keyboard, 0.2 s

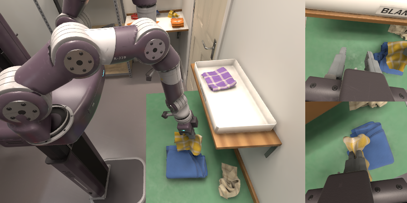R 130 666 400, 34 94 -9, -27 0 -96, 3. L 94 550 615, 59 81 -5, -9 0 -100, 42. Base. Camera 1653, -5 73 68, 100 7 0

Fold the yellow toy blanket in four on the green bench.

R> s1 x1 L> s1
